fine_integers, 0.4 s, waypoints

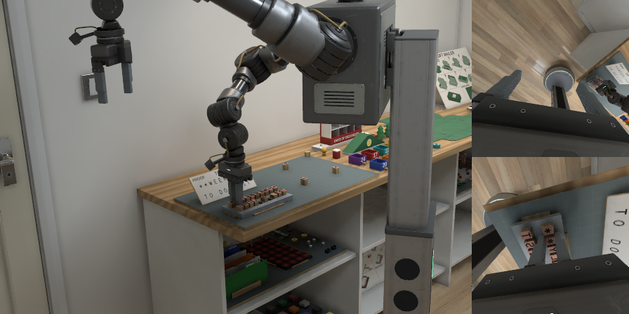R 422 -131 49, 0 0 -100, 87 -50 0, 19. L 563 289 473, 0 0 -100, 0 -100 0, 110. Base. Camera -202 1567 750, 33 -90 -30, -94 -33 -4
42220,-13132,4920,-27142,-15773,20,1887,56310,28888,47267,31412,2,-2,11000,0,0,0

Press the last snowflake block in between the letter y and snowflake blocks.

42174,-13083,3944,-27128,-15772,10,982,56322,28876,47266,31411,2,-8,11000,0,0,0
